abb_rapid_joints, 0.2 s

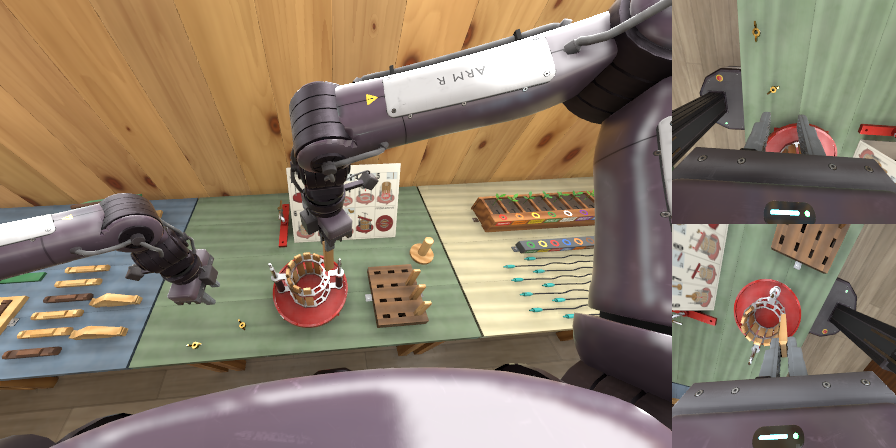R joints 122 16 -109 110 -70 25 68, 402 -15 366, 0 -1 -100, -91 -42 0, 9. L joints 110 66 -128 122 -69 -4 51, 377 285 220, 1 0 -100, 100 -3 1, 34. Torso joints 892. Base. Camera 131 -5 776, 61 -7 -79, -10 -99 0
T_ROB_R: MoveAbsJ [122.1,16.0,-109.0,110.4,-70.4,25.4,68.5], vmax, fine, tool0;
T_ROB_R: g_MoveTo 8.8;
T_ROB_L: MoveAbsJ [109.7,65.8,-127.6,122.1,-68.9,-3.7,51.3], vmax, fine, tool0;
T_ROB_L: g_MoveTo 34.5;
Set_torso [892.0];
Set_base [0.0,0.0,0.0];

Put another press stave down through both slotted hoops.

T_ROB_R: MoveAbsJ [118.3,10.5,-109.2,108.0,-68.1,22.1,69.0], vmax, fine, tool0;
T_ROB_R: g_MoveTo 0.0;
T_ROB_L: MoveAbsJ [109.8,65.6,-127.5,122.2,-69.0,-3.6,51.6], vmax, fine, tool0;
Set_base [-0.1,0.0,0.0];
